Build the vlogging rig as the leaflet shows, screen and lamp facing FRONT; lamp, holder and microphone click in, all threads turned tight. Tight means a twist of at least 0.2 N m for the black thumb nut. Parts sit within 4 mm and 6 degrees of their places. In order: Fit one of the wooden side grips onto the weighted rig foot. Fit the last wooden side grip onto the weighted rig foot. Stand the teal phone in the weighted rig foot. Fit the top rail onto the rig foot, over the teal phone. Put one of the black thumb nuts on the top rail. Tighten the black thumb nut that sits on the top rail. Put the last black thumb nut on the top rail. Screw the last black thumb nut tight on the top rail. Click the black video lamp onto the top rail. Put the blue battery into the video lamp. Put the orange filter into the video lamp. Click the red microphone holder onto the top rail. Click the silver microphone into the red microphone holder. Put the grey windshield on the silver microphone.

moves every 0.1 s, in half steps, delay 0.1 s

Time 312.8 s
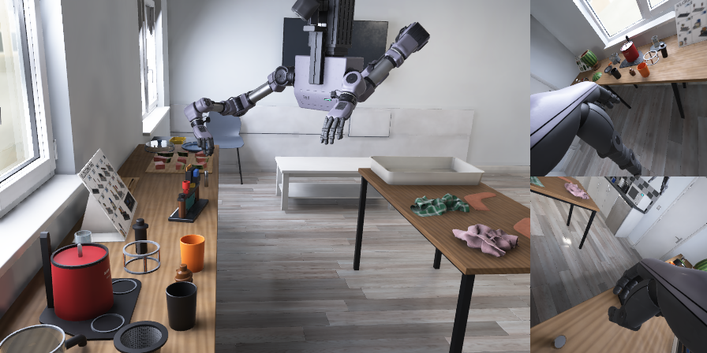C516 R435637813501600500558500419021t516532622i522568624m505568624r489540565l473538559e471587891 L567585668500600500564500577096t515512623i526395624m505394625r484394622l460398603e647493715

R491558568
R494562552500502500500
R498554528
R500544514500502500500
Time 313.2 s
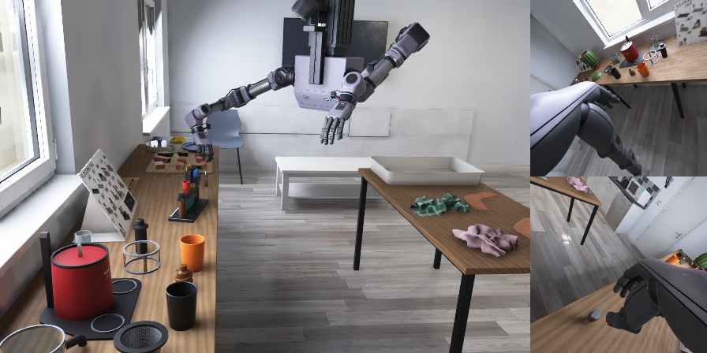C516 R433651828500600500556500417036t515521624i523572625m505572625r489540566l473538560e473580900 L567585668500600500564500577096t515512623i526395624m505394625r484394622l460398603e648493715

R500524502
hold
hold
hold
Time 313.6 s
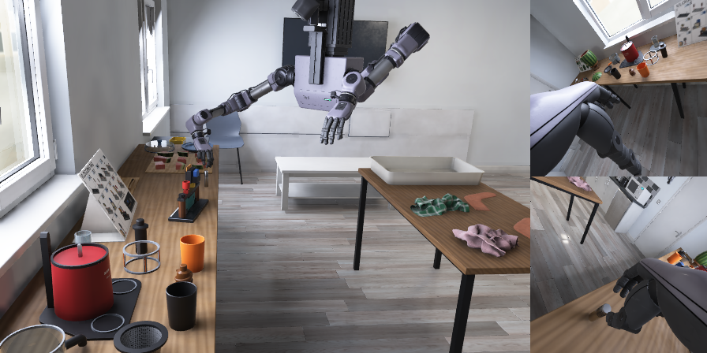C516 R433655829500600500555500417036t515521624i523572625m505572625r489540566l473538560e474583899 L567585668500600500564500577096t515512623i526395624m505394625r484394622l460398603e647493715

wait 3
R498498498
hold
R500500500
hold
R500500500
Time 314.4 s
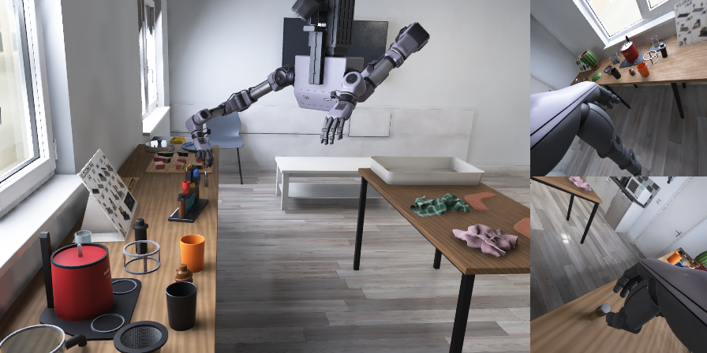C516 R433655829500600500555500417036t515521624i523572625m505572625r489540566l473538560e474583899 L567585668500600500564500577096t515512623i526395624m505394625r484394622l460398603e647493715

R500508500
R500522504
R502534504
R502540502
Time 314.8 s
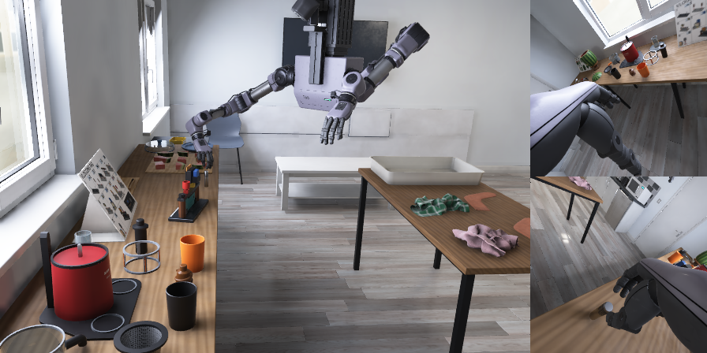C516 R433659830500600500555500417036t515521624i523572625m505572625r489540566l473538560e476587898 L567585668500600500564500577096t515512623i526395624m505394625r484394622l460398603e647493715

R500538500
R500534502
R500522502
R500510500
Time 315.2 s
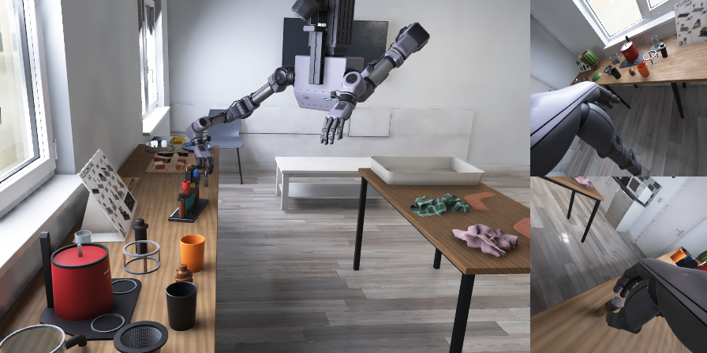C516 R433666830500600500555500417036t515521624i523572625m505572625r489540566l473538560e478593894 L567585668500600500564500577096t515512623i526395624m505394625r484394622l460398603e647493715

hold
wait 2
Rt500503500i500497500m500496500
Rt500505500i500495500m500495500
Rm500495500
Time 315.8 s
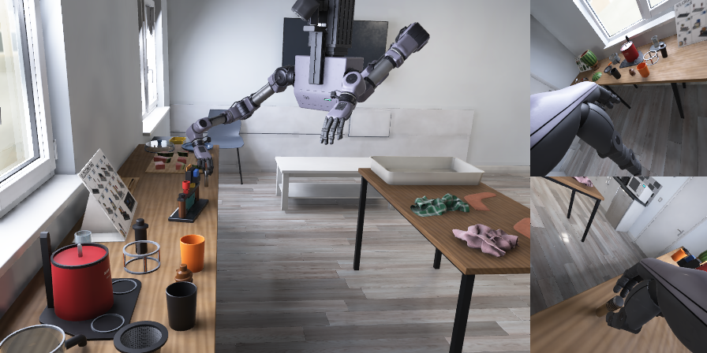C516 R433666830500600500555500417035t515522624i523572625m505572625r489540566l473538560e479594894 L567585668500600500564500577096t515512623i526395624m505394625r484394622l460398603e647493715

Rt500504500i500495500m500495500
Rt500503500i500495500m500495500
Rt500503500i500495500m500495500
Rt500503500i500495500m500495500
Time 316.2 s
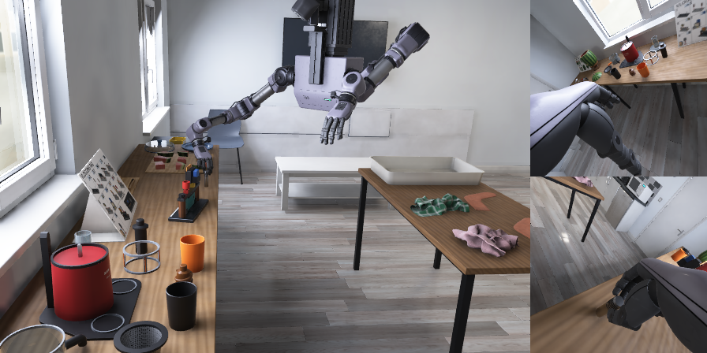C516 R433666830500600500555500417022t515527624i522565625m505564625r489540566l473538560e479594894 L567585668500600500564500577096t515512623i526395624m505394625r484394622l460398603e647493715

Rt500504500i500495500m500495500
Rt500504500i500495500m500495500
Rt500499500i500495500m500499500
Rt502518494i499492497m500491496r500500499l500500499
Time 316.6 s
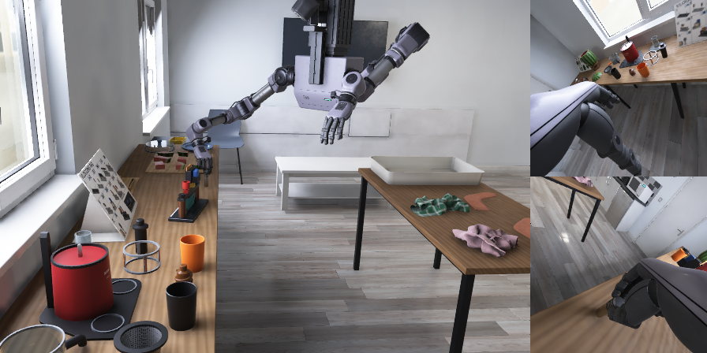C516 R433666830500600500555500417016t515529625i522560626m505560626r489540566l473538560e479594894 L567585668500600500564500577096t515512623i526395624m505394625r484394622l460398603e647493715

Rt504537483i499483492m500483490r500500497l500500497
Rt506543477i498480490m500480488
Rt504535484i499483493m500484491r500500497
R500492500r500500497l500500498
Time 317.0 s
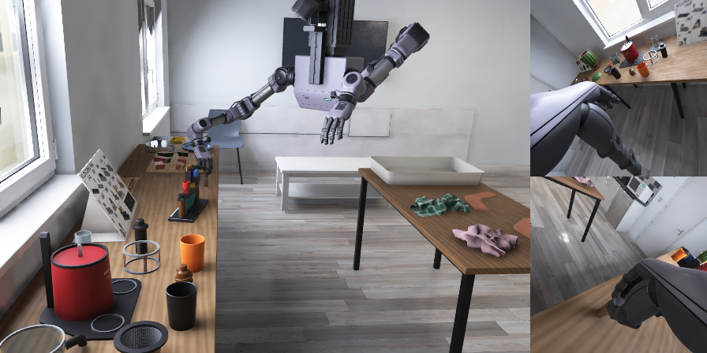C516 R433666830500600500555500417012t515532623i521559625m505559625r489540563l473538557e479594894 L567585668500600500564500577096t515512623i526395624m505394625r484394622l460398603e647493715

R500478500m500483491l500500498
R500466500t505535483i499482492m500482490r500500497l500500498
R500458500t505536482i498481491r500501497l500500498
R500460500t505537481m500481489l500501498
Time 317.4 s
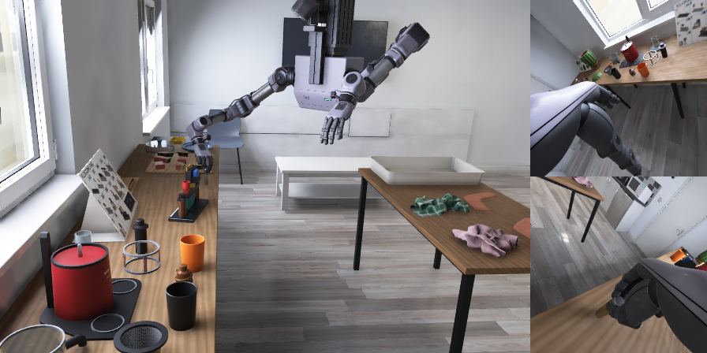C516 R433661830500600500555500417012t515532623i522559625m505559625r489540560l473538555e476588898 L567585668500600500564500577096t515512623i526395624m505394625r484394622l460398603e647493715

R498466500i498480491r500501497l500501498
R500478500t506538480m500480489r500501498l500501498
Rt506539479i498479490r500501498l500501498
R500498500m500479488r500501499
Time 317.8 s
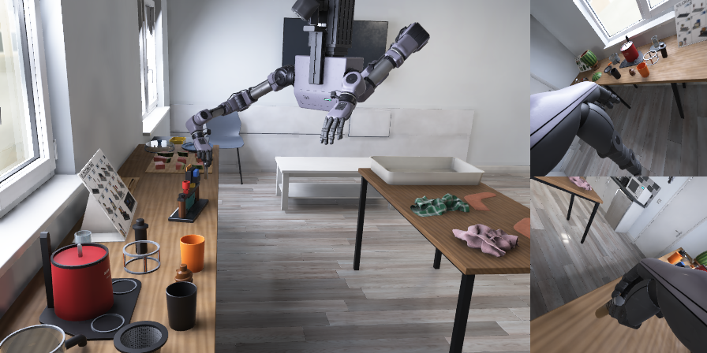C516 R433655830500600500555500417011t515532623i522559625m505559625r488542557l473539552e474582900 L567585668500600500564500577096t515512623i526395624m505394625r484394622l460398603e647493715

Rt506540478i498478490r500501499l500501499
Rt506541477i498478489m500478487
R500492490500502500500t507542476i498477489
R502478470500506500500t507543475m500477486
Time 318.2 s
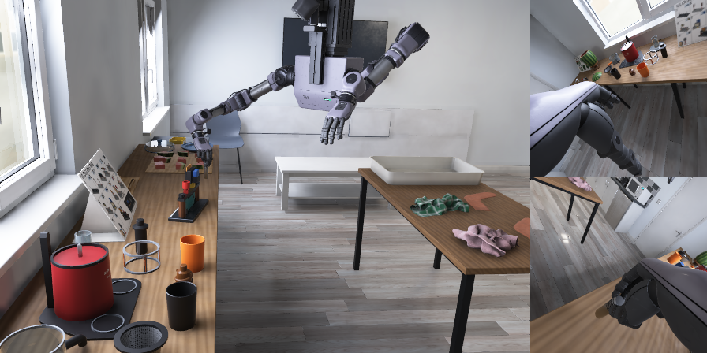C516 R433655829500600500555500416011t515533623i522559625m505559625r488543556l472540551e474582900 L567585668500600500564500577096t515512623i526395624m505394625r484394622l460398603e647493715

R504462446500510500500i498476488
R503450428500514500500t507544474m500476486
R503440414500516500500
R503436408498518500500
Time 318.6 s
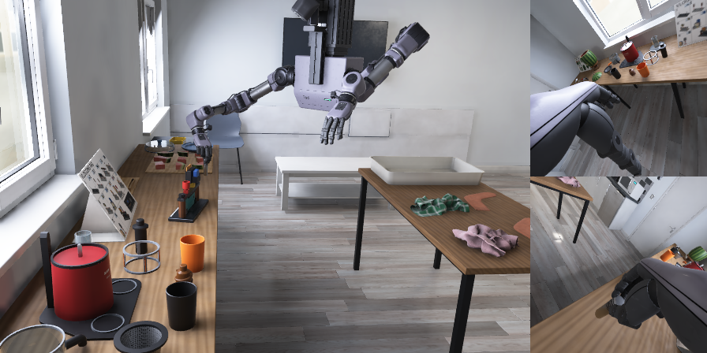C516 R434645815500600500547500412011t515533623i522559625m505559625r488543556l472540551e473587895 L567585668500600500564500577096t515512623i526395624m505394625r484394622l460398603e647493715

R505436408498518500500
R503436408498518500500
R503438408500518500500
R505436408500518500500
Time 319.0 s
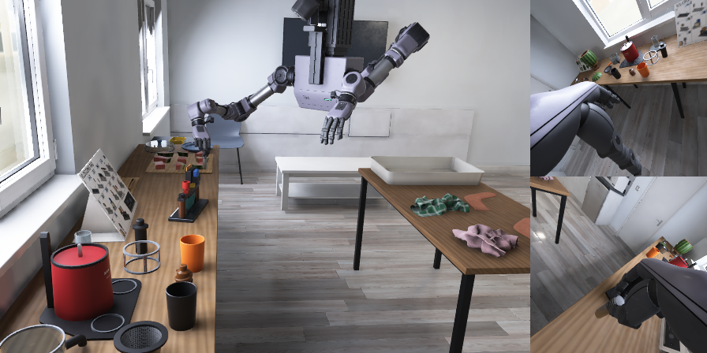C516 R435631796500600499535499406011t515533623i522559625m505559625r488543556l472540551e473598879 L567585668500600500564500577096t515512623i526395624m505394625r484394622l460398603e647493715

R505436410498518500500
R503436408498518500500
R503438406500518500500
R503440404500520500500
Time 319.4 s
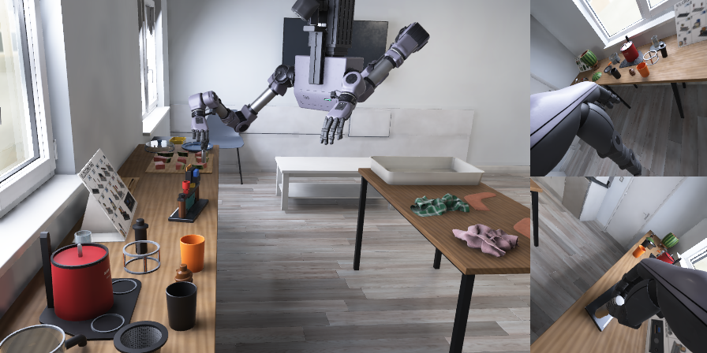C516 R436618776501600499522499402011t515533623i522559625m505559625r488543556l472540551e475606854 L567585668500600500564500577096t515512623i526395624m505394625r484394622l460398603e647493715

R495452402500520500500
R487472396498520500500
R479488392498522502500
R473496392500522502500
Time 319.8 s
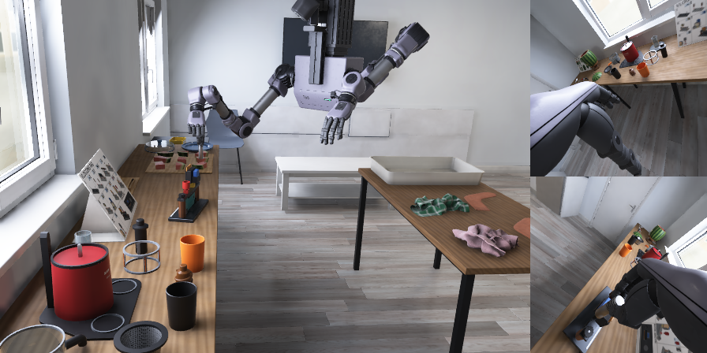C516 R434611758501600498509498400011t515533623i522559625m505559625r488543556l472540551e478607832 L567585668500600500564500577096t515512623i526395624m505394625r484394622l460398603e647493715

R465506394500522502500
R461518398500520502500
R461538406498520502500
R465556420498518502500
